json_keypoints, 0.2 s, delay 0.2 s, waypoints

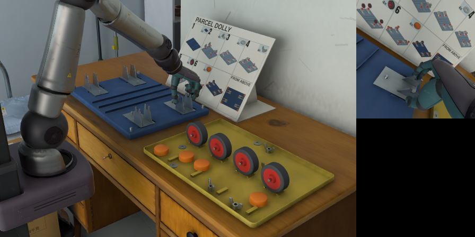R 578 93 68, 0 4 -100, 100 -4 0, 49, tips 15 14 124, 24 79 126, 6 79 125, -10 41 62, -22 40 56. Base. Camera -258 -977 661, 54 71 -44, 80 -60 0
{"arm": {"points": [577.9, 88.1, 188.0, 543.2, 94.7, 68.2, 612.6, 91.8, 68.1], "thumb": [14.6, 14.5, 124.4], "index": [24.3, 78.8, 125.6], "middle": [6.2, 78.9, 125.2], "ring": [-9.9, 40.8, 61.7], "little": [-21.7, 39.6, 56.1]}, "base": [0.0, 0.0, 0.000]}

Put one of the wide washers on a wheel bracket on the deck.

{"arm": {"points": [577.9, 88.2, 216.3, 543.5, 94.6, 96.5, 612.1, 91.8, 96.3], "thumb": [14.6, 14.8, 124.5], "index": [24.3, 78.6, 125.6], "middle": [6.2, 78.4, 125.2], "ring": [-9.9, 40.8, 64.7], "little": [-21.7, 39.6, 58.0]}, "base": [-0.3, 0.2, 0.000]}
